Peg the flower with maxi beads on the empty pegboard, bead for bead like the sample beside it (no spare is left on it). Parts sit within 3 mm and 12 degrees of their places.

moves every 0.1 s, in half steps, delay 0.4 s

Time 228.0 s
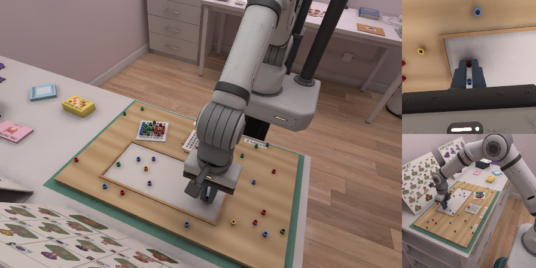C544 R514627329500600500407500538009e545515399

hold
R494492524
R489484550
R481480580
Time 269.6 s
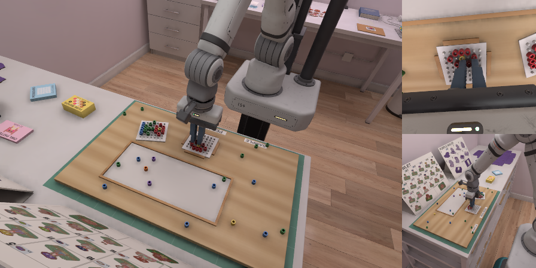C544 R507626375500600500407500538009e545499425

hold
R518492496
R538486489
R562482483
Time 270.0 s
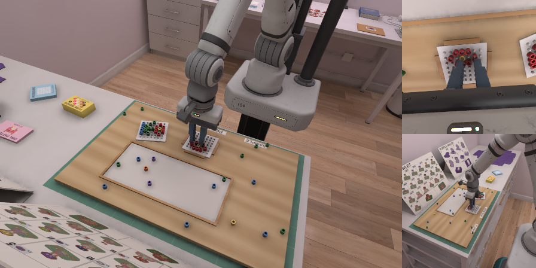C544 R507626375500600500407500538018e545499425

R576486479
R586490475
R588496475
R582502477
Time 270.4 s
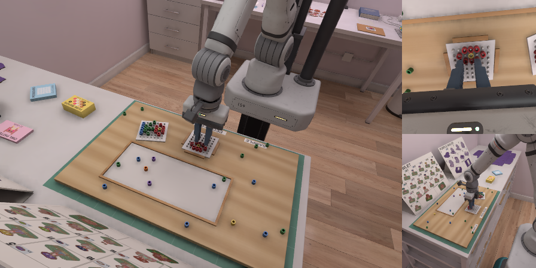C544 R514624373500600500407500538018e549497426

R572506481
R554510485
R536510489
hold
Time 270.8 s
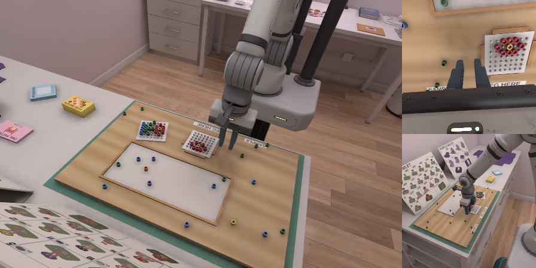C544 R533624367499600500407499538018e557496426

R506502500
R500500500
R500500500
R500502500
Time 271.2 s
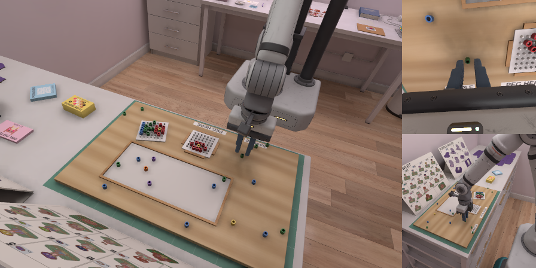C544 R540625365500600500407500538018e560496424

R500510502
R502518500
R502518500
R500510500
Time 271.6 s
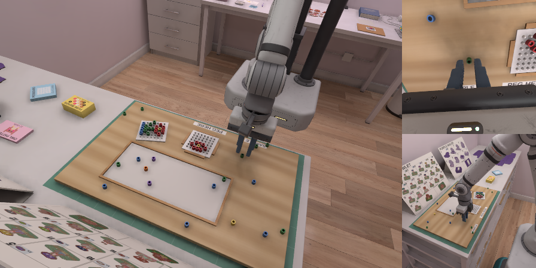C544 R540625365500600500407500538018e560496424

hold
hold
R500500500500500500490
hold
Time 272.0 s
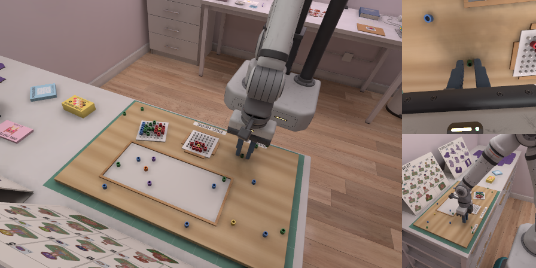C544 R540628365500600500407500538018e559497421

hold
hold
hold
hold
R500496500500500500497
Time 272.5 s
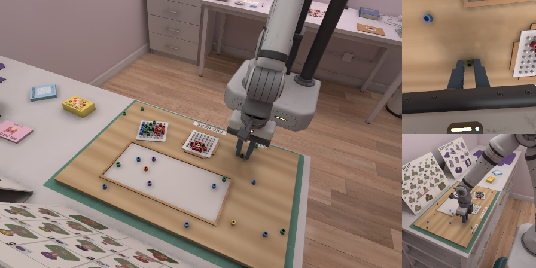C544 R540628365500600500407500538010e559497421

R502480500
R502464502
R500470502
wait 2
R500500500
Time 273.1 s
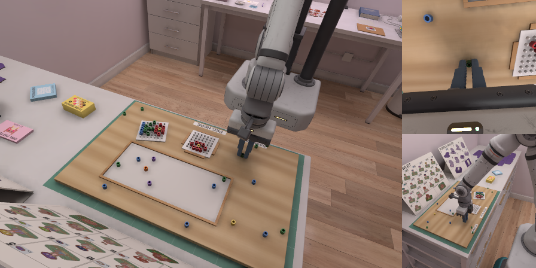C544 R540626365500600500407500538009e560496424

R498498500
R482492506
R462488513
R438488521
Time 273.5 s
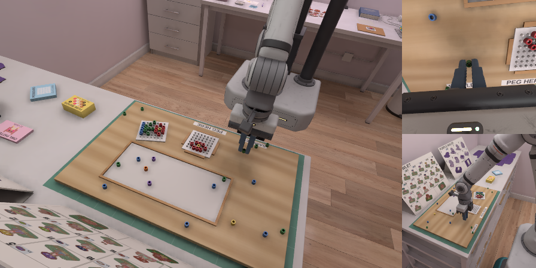C544 R540623366500600500407500538009e560495425

R424494525
R422500527
R432506525
R454510517
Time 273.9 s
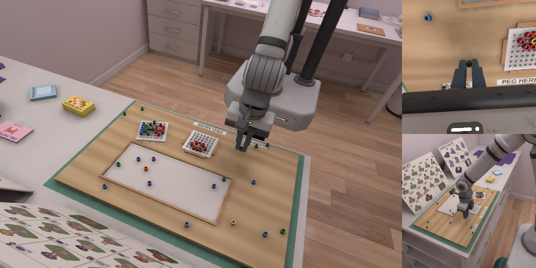C544 R535622367500600500407500538009e558495427

R472512508
R488512504
R496512500
R500512500
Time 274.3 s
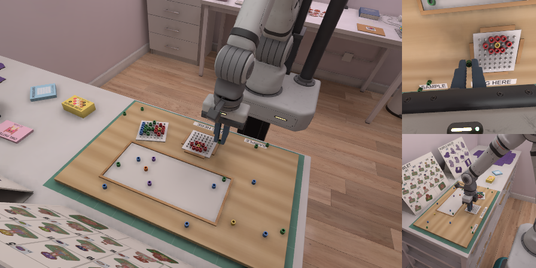C544 R520622372500600500407500538009e552496428

R500512500
R500508500
R500506500
hold
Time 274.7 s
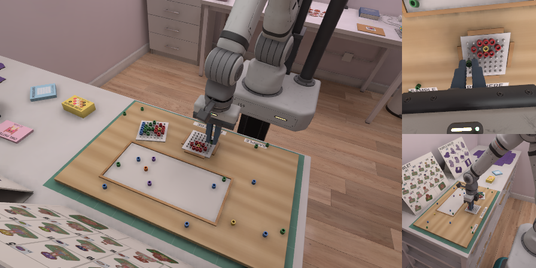C544 R518625373500600500407500538009e551497426

R500502500500500500509
hold
hold
hold
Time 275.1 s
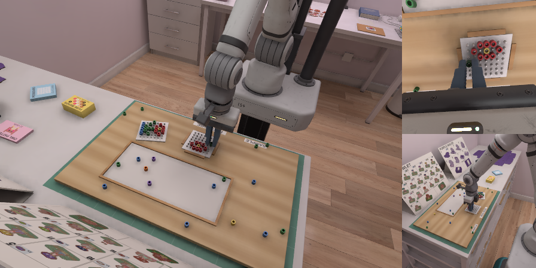C544 R518626373500600500407500538009e550497425

hold
hold
hold
hold
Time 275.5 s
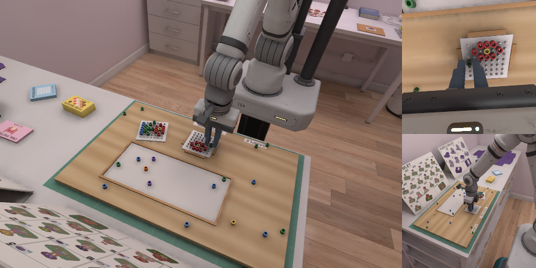C544 R518626373500600500407500538018e550497425

R506492480
R511484456
R519484424
R525488408
R526496402
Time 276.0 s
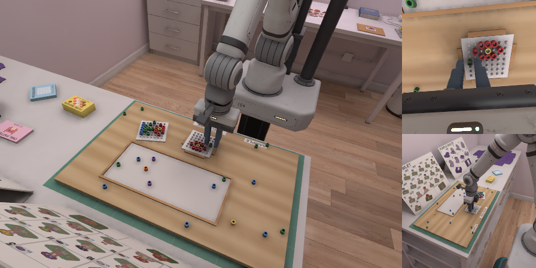C544 R518626372500600500407500538018e550497425

R525502412
R517508434
R511510458
R506506480
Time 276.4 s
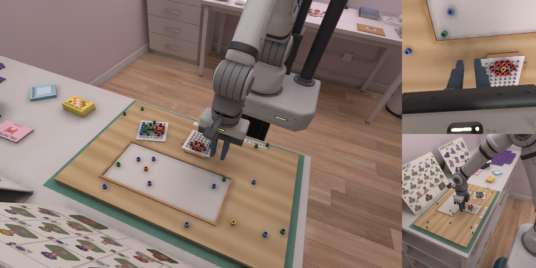C544 R522624354500600501407500538018e552501416

hold
hold
hold
hold
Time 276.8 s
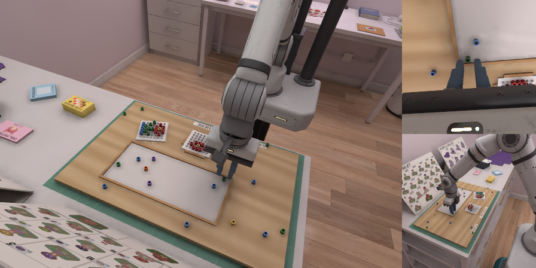C544 R525625344500600501407500538018e552505409

R500510500
R500520500
R500518500
R500510500
hold
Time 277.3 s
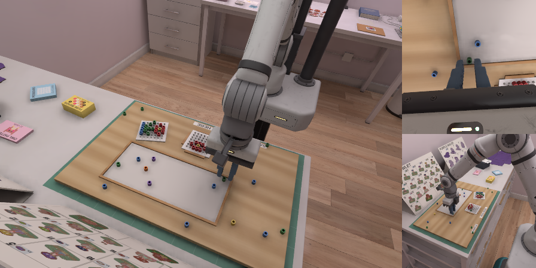C544 R525626344500600500407500538018e552505409

hold
R500500500500500500490
hold
hold
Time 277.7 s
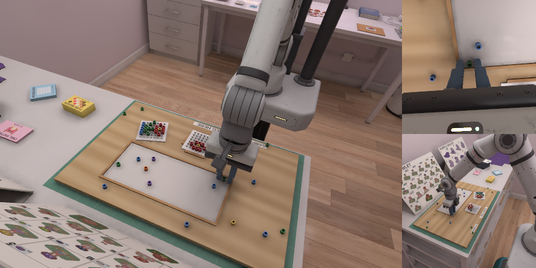C544 R525629344500600500407500538018e551506408

hold
R500496502
R500478502500500500497
R500464502
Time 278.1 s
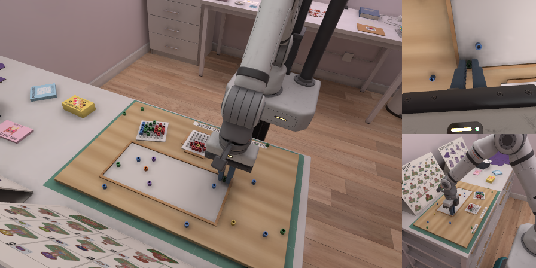C544 R525629344500600500407500538009e551506408

R500470500
hold
hold
hold
R492492518
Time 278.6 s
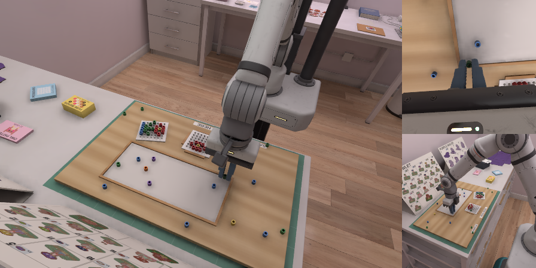C544 R525624344500600500407500538009e552504410

R483486538
R471484564
R463488581
R457494589
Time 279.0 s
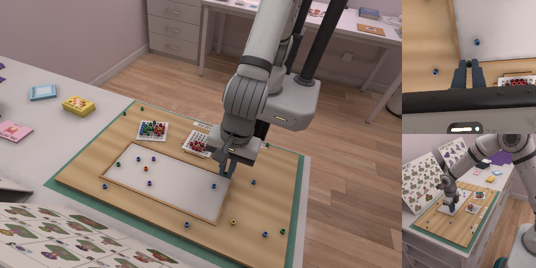C544 R525623345500600500407500538009e552504411

R457500589
R463506581
R469510568
R479512548
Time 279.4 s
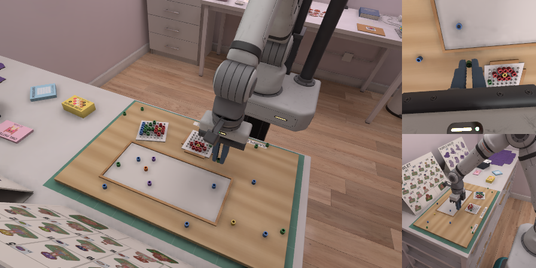C544 R519621358500600500407500538009e551499421

R486512528
R494512512
R498514504
R500514500
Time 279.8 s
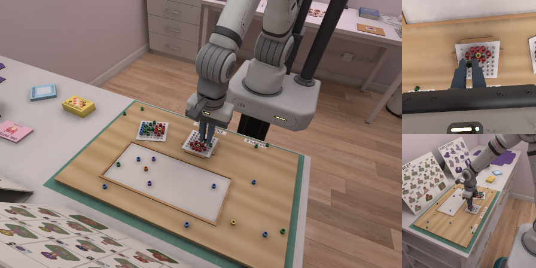C544 R511622374500600500407500538009e549497428

R500512500
R500508500
R500506500
hold
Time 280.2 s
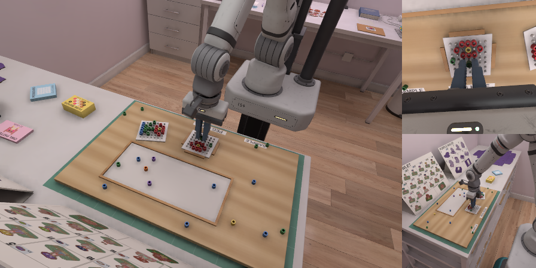C544 R510625376500600500407500538009e548497427

R500502498500500500509
hold
hold
hold
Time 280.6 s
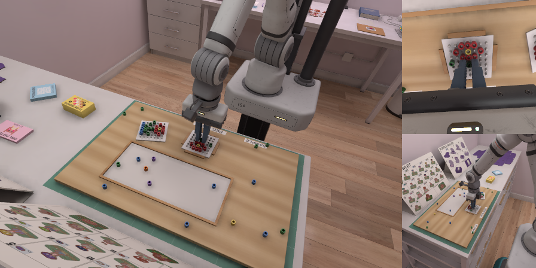C544 R510626376500600500407500538009e547498426

hold
hold
R522492502
R548484501
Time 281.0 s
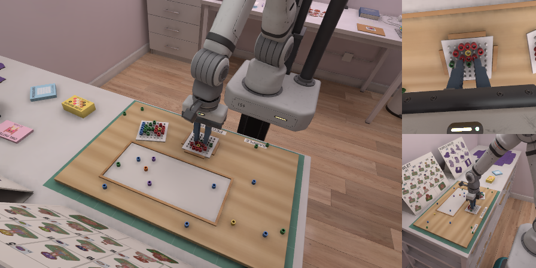C544 R510626376500600500407500538018e547498426

R578480499
R598484498
R608490498
R610496498
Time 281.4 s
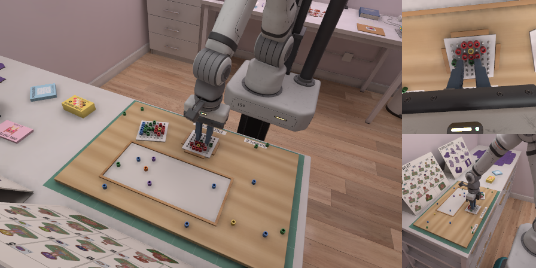C544 R515625376500600500407500538018e550496428

R604502498
R594508499
R570512501
R544512499
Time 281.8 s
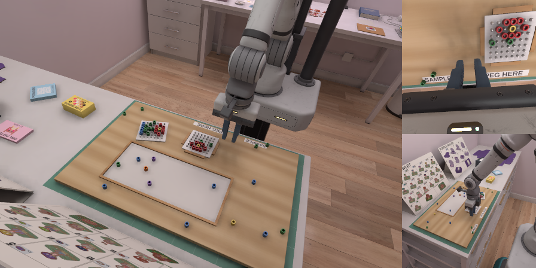C544 R536623376499600500407499538018e560493432

R520508500
R508502500
hold
hold
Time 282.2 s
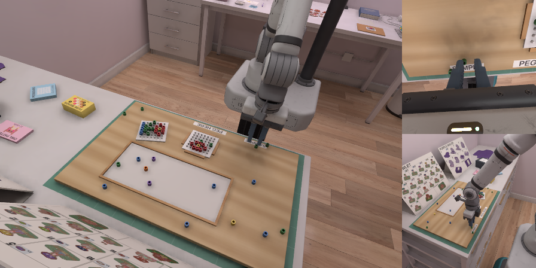C544 R551625376500600500407499538018e565493432

R500510500
R500518500
R500518500
R500510500
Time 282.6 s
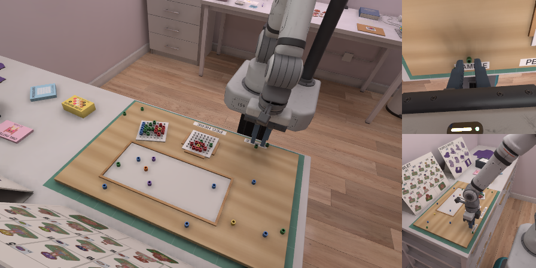C544 R552625376500600500407500538018e565493431

R500504500
hold
hold
R500500500500500500490
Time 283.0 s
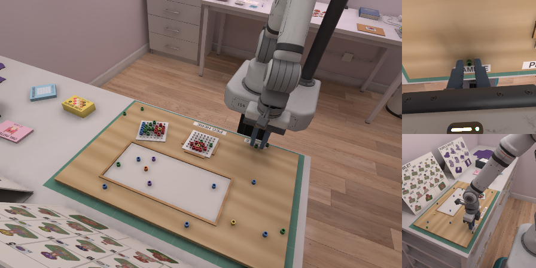C544 R552628376500600500407500538018e565494429

hold
hold
hold
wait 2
R500496500500500500497
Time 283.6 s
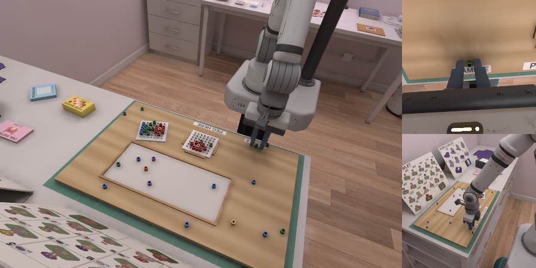C544 R552628375500600500407500538014e565494428

R500478500
R500464500
R500470502
R500488500
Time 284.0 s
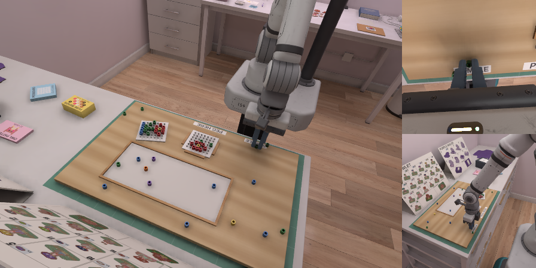C544 R552628375500600500407500538009e565494429

hold
hold
R480492500
R458486501
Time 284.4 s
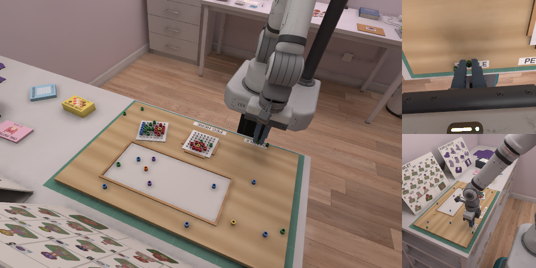C544 R552623376500600500407500538009e566492433

R430486503
R412490503
R400494504
R400500504
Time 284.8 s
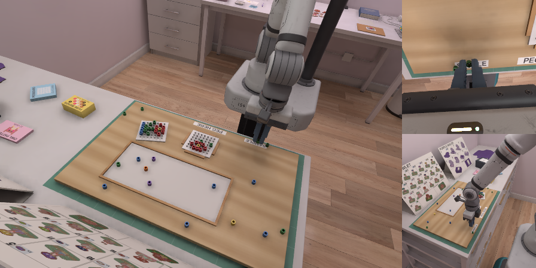C544 R549622375500600500407500538009e565492434

R410506503
R424512501
R446514501
R468512501
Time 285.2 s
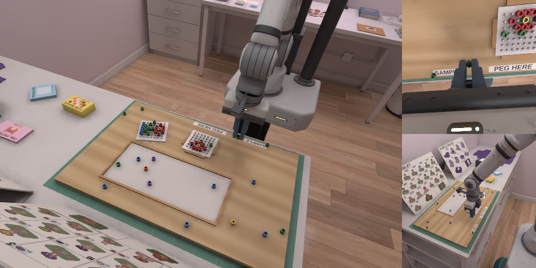C544 R531620376501600500407500538009e558493433

R486512500
R496512500
R500514500
R500512500
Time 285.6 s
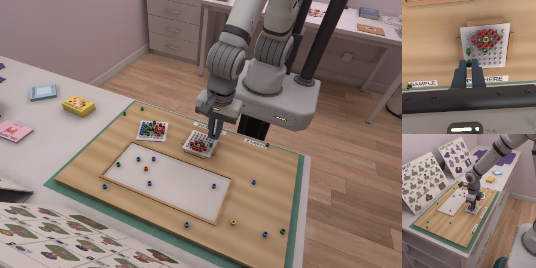C544 R517623377500600500407500538009e551495429

R500508500
R500504500
hold
R500502500500500500509
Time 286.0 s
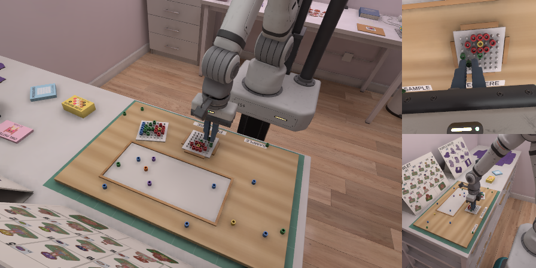C544 R516625377500600500407500538009e550496428

hold
hold
hold
hold
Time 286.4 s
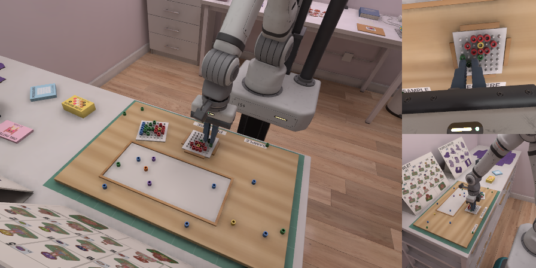C544 R516626377500600500407500538009e550497427

hold
R520494502
R540486501
R566482503
R580482503
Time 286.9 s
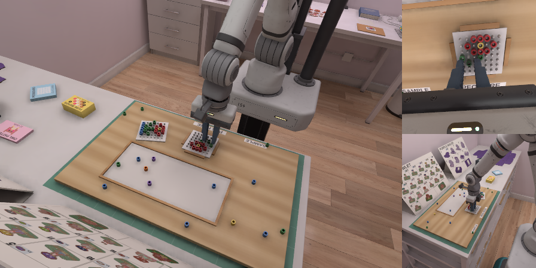C544 R516626377500600500407500538017e550497427

R590488503
R594492503
R594498503
R592500503
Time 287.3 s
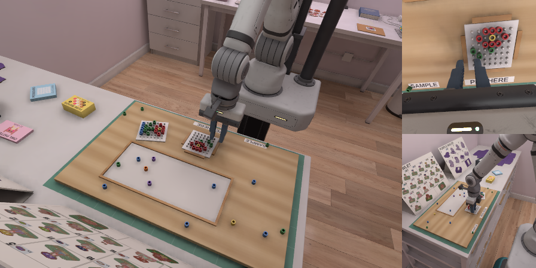C544 R526624377500600500407500538018e557494431

R586506501
R578510501
R558512501
R536510499
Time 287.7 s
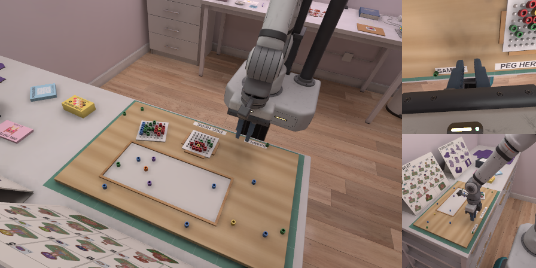C544 R545622377499600500407499538018e565492434

R516506500
hold
hold
R500500500
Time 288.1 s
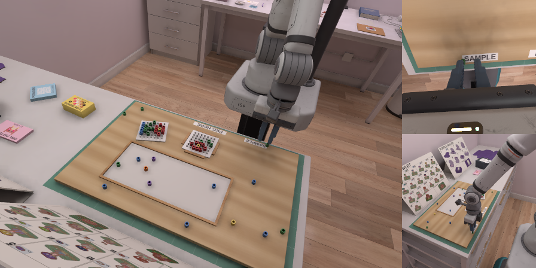C544 R559624378500600500407499538018e569492434

R500502500
R502510500
R502518500
R500518500
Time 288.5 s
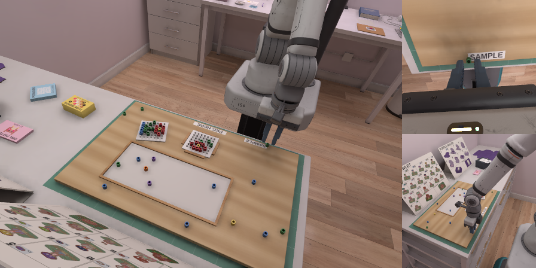C544 R560625378500600500407500538018e569492433

R500510500
hold
hold
R500500500500500500490
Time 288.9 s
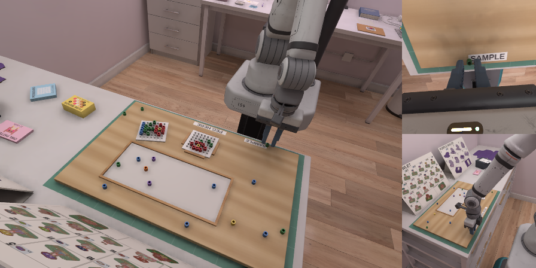C544 R561628377500600500407500538018e568493431

hold
hold
hold
hold
hold
